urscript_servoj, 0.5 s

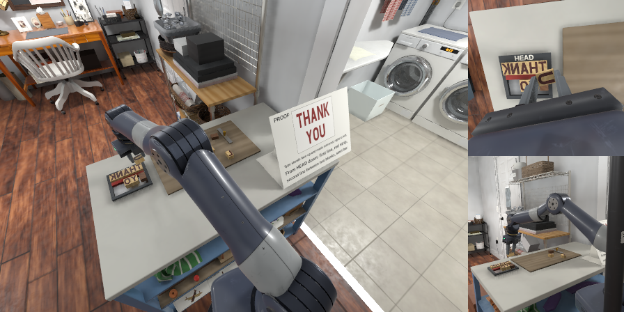R joints -36 63 38 -1 64 3, 627 403 103, 22 14 -97, 54 -84 0, 35. Torso joints 502. Base. Head -12 47. Camera 19 138 687, 67 -14 -73, -21 -98 0
servoj([-0.6200, 1.0974, 0.6552, -0.0115, 1.1236, 0.0500])
rq_move(174)
set_torso([0.502])
set_base([0.000, 0.000, 0.0000])
set_head([-0.2079, 0.8205])

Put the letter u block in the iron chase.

servoj([-0.6666, 1.1736, 0.5138, 0.2137, 1.2957, -0.9505])
rq_move(255)
set_head([-0.2055, 0.8205])
